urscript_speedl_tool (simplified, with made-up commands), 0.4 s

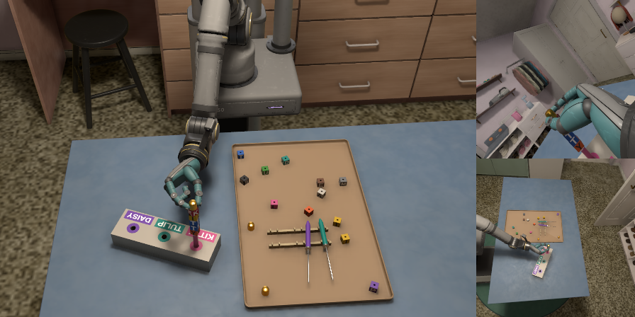R -87 837 700, 45 4 -89, -89 -1 -45, 2, tips 11 29 103, 13 52 105, 6 36 55. Base. Camera 1852, 0 71 70, 100 0 0

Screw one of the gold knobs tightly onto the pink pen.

speedl(in_tool([0.001, -0.006, 0.002, -1.49, 0.00, 0.07]), a=5)
rq_move(254)
set_thumb([0.000, 0.000, 0.000])
set_index([0.000, 0.000, 0.000])
set_middle([0.000, 0.001, -0.004])
set_base([0.000, 0.000, 0.000])
